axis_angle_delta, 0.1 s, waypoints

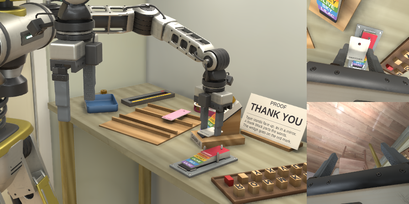R 351 -306 329, 0 0 -100, 0 100 0, 110. L 539 241 90, -1 0 -100, 79 -61 -1, 45. Base. Camera 674 -1071 608, -22 92 -32, 97 23 1

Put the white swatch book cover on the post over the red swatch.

right position: 0.0 0.0 0.0
left position: 2.5 -1.7 -2.6; rotation: 0.17 -0.37 -0.91 1.0; gripper: 4.4
base: 0.0 0.0 0.0
